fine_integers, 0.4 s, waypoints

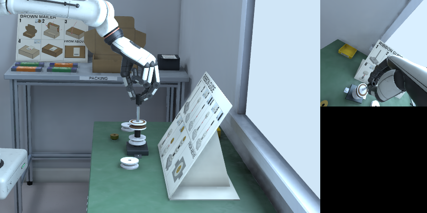R 609 -36 193, 0 0 -100, 100 -6 0, 9, tips 21 50 176, 33 78 177, 9 82 177, -14 57 88, -30 57 79. Camera 697 -1702 621, -1 96 -27, 100 2 4
60872,-3648,19290,-22886,-21499,67,912,2131,4986,17611,3342,7808,17732,912,8248,17731,-1378,5705,8770,-2986,5687,7867

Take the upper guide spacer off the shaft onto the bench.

60840,-3662,21032,-22849,-21488,103,0,2214,6577,17093,3242,7108,17532,891,7553,17449,-1464,5828,8124,-2974,5805,7463
